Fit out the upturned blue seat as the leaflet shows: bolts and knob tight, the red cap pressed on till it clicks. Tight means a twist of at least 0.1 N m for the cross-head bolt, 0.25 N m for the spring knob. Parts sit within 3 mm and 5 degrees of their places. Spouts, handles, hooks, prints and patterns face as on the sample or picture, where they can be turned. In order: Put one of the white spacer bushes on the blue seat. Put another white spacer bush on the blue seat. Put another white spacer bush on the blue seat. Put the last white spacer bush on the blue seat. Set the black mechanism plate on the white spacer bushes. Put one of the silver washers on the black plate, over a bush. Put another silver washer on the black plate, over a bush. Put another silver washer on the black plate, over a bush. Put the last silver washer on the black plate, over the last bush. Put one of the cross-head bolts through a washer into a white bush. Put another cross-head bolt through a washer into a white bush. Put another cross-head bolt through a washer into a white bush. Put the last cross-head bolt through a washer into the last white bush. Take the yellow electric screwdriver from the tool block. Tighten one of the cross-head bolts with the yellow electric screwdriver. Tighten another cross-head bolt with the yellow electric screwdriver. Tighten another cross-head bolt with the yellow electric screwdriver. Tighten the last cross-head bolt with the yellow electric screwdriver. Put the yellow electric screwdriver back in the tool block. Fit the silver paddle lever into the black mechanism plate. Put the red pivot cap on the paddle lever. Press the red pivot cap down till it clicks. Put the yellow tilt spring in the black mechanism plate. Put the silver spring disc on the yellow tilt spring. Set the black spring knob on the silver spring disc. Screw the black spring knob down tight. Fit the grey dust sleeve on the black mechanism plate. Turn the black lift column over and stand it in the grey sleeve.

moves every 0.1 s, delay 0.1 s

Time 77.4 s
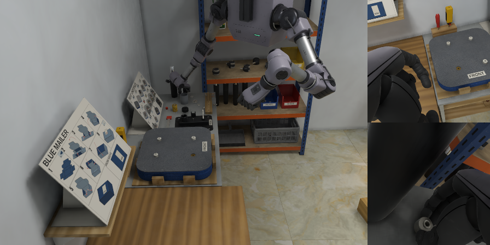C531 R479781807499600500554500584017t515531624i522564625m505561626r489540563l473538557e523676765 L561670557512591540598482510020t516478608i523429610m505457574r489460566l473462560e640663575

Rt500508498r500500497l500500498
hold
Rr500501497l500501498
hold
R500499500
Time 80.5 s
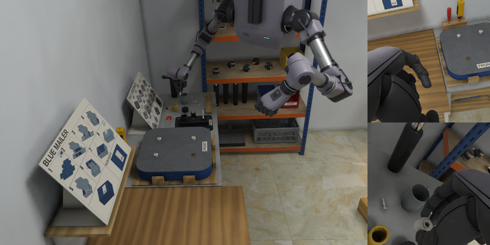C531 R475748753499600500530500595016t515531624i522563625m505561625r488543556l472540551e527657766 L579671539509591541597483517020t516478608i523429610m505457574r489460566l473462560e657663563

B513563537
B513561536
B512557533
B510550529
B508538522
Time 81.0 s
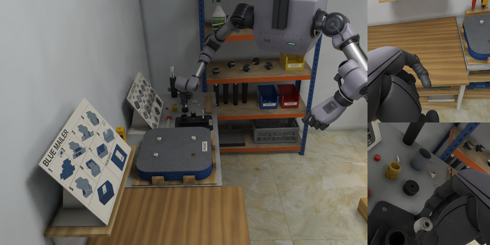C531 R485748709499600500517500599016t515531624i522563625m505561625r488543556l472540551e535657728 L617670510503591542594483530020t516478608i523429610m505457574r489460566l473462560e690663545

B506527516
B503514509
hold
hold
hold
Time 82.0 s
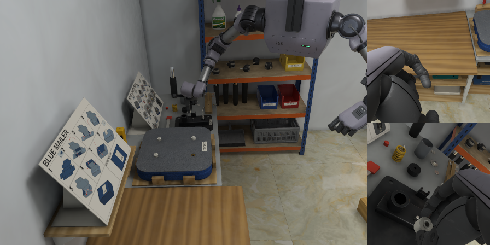C531 R491748693499600500512500599016t515531624i522563625m505561625r488543556l472540551e539657714 L632670501501591542592482535020t516478608i523429610m505457574r489460566l473462560e704663539

R503501464500494500500
R503500458500492500500
R504500452500491500500
R504500448500490500500
R504501445500490500500
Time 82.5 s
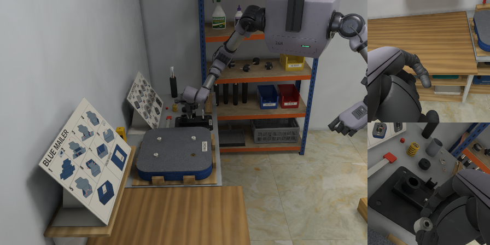C531 R491748676500600500501500600016t515531624i522563625m505561625r488543556l472540551e547673702 L632670501501591542592482535020t516478608i523429610m505457574r489460566l473462560e704663539

R504501447500490500500
R504500447500490500500
R504500447500490501500
R504501447500490501500
R504501447500490500500
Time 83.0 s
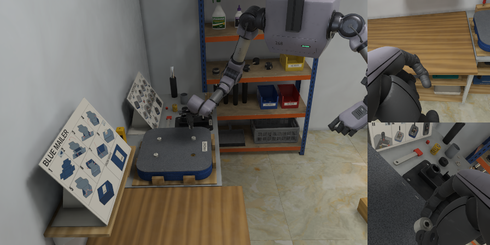C531 R493748647500600500483500598016t515531624i522563625m505561625r488543556l472540551e557688674 L632670501501591542592482535020t516478608i523429610m505457574r489460566l473462560e704663539

R504500446500490500500
R504500446500490500500
R504500449499490500500
R504500453499491500500
R503501460500493501500
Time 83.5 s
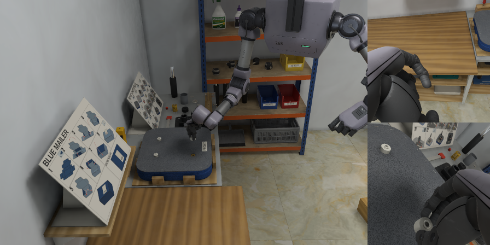C531 R494748615500600500463500593016t515531624i522563625m505561625r488543556l472540551e562691648 L632670501501591542592482535020t516478608i523429610m505457574r489460566l473462560e704663539

R502503467500494501500
R501508482
R501511494499499500500
R501507500
hold
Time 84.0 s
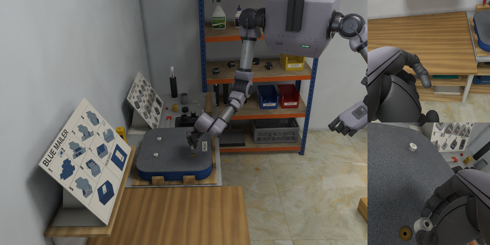C531 R495751601500600500455500589016t515531624i522563625m505561625r488543556l472540551e563689636 L632670501501591542592482535020t516478608i523429610m505457574r489460566l473462560e704663539

hold
hold
hold
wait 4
R499504499
R498509499
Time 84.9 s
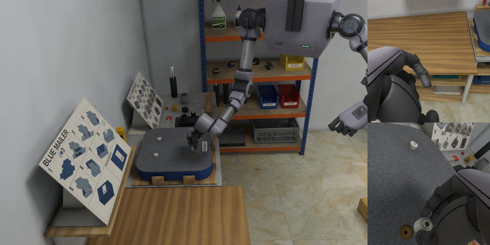C531 R495752602500600500455500589016t515531624i522563625m505561625r488543556l472540551e563689636 L632670501501591542592482535020t516478608i523429610m505457574r489460566l473462560e704663539

R497514498
R497517498
R497517499
R498515499
R499511500
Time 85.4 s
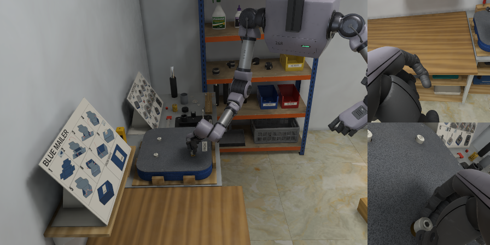C531 R494760601500600500455500589016t515531624i522563625m505561625r488543556l472540551e561688634 L632670501501591542592482535020t516478608i523429610m505457574r489460566l473462560e704663539

R500506500
R500503500
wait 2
Rt500508498i500496499m500495498
Rt500503500i500499500m500498500
Rt500499500i500501500m500501500
hold
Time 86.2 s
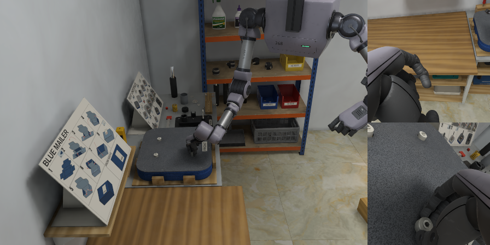C531 R493762601500600500455500589017t515530624i522563625m505561625r488543556l472540551e560688632 L632670501501591542592482535020t516478608i523429610m505457574r489460566l473462560e704663539

Rt500499500i500501500m500501500
Ri500501500m500501500
Rt500497500i500503500m500503500
Rt500493499i501507500m500509499r500499503l500499502
Rt500493500m500508500r500498506l500499504
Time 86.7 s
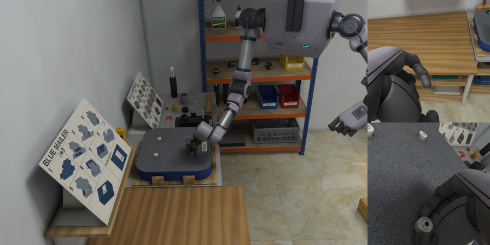C531 R493762601500600500455500589021t515528624i522565625m505563626r488543556l472540551e560688632 L632670501501591542592482535020t516478608i523429610m505457574r489460566l473462560e704663539

Rt500496500i500503500r500497507l500499504
Rr500499506l500499505
Rr500500504l500499504
R500499500t500501500r500500503l500499504
R500494500
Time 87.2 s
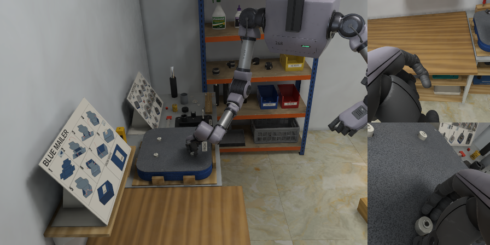C531 R493762601500600500455500589033t515522624i523571625m505571625r489540564l473538557e560688632 L632670501501591542592482535020t516478608i523429610m505457574r489460566l473462560e704663539

R500488500
R500480501501498500500
R501471502501496500500
R502462504500492500500
R503455506500487500500
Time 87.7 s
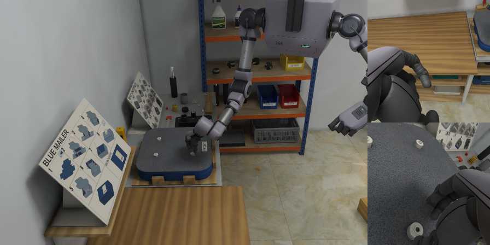C531 R494754601500600500452500588033t515523624i523571625m505571626r489540566l473538559e562689635 L632670501501591542592482535020t516478608i523429610m505457574r489460566l473462560e704663539

R504451508500483500500
R505449508500482500500
R504454509500482500500
R504462509501481499500
R504473509501481500500
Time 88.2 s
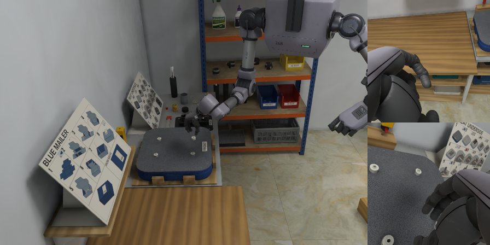C531 R496729605499600499429500571033t515523624i523571625m505571626r489540566l473538559e569692646 L632670501501591542592482535020t516478608i523429610m505457574r489460566l473462560e704663539

R504482508500481500500
R505491509500481500500
R504497509500481500500
R504500509500482500500
R504500508500482500500
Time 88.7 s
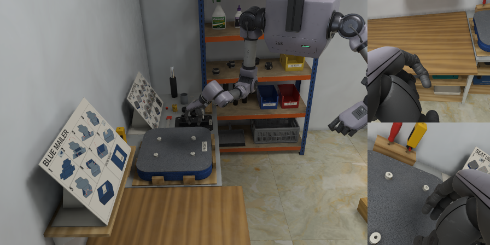C531 R498720609500600500410500545033t515523624i523571625m505571626r489540566l473538559e574693658 L632670501501591542592482535020t516478608i523429610m505457574r489460566l473462560e704663539

R505500508500482500500
R505500509500482500500
R504500509500481500500
R503500509500481500500
R504500509499482500500
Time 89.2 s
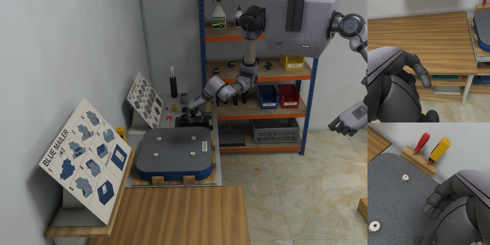C531 R500720613500600500401500512033t515523624i523571625m505571626r489540566l473538559e577691673 L632670501501591542592482535020t516478608i523429610m505457574r489460566l473462560e704663539

R505500509499482500500
R504500509500482500500
R504500508500482500500
R504500508500481500500
R504500509500481500500
